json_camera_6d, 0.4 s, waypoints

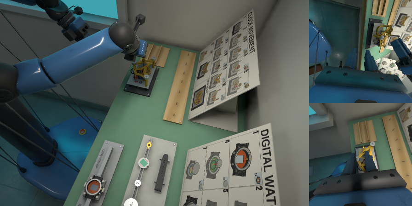R -63 -195 770, 12 -5 99, 97 23 -11, 28. L -246 -218 800, 55 62 56, 76 -8 -65, 27. Base. Camera 1520, 5 -59 -81
{"right": {"position": [-0.063, -0.195, 0.770], "rotation": [0.227, -0.971, -0.075, 0.966, 0.234, -0.109], "gripper": 0.028}, "left": {"position": [-0.246, -0.218, 0.800], "rotation": [0.357, -0.778, 0.518, 0.759, -0.082, -0.646], "gripper": 0.027}, "base": [0.000, 0.000, 0.000]}

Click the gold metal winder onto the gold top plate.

{"right": {"position": [-0.117, -0.150, 0.701], "rotation": [0.228, -0.971, -0.076, 0.966, 0.235, -0.112], "gripper": 0.060}, "left": {"position": [-0.247, -0.217, 0.799], "rotation": [0.357, -0.779, 0.516, 0.760, -0.080, -0.645], "gripper": 0.027}, "base": [0.000, 0.000, 0.000]}
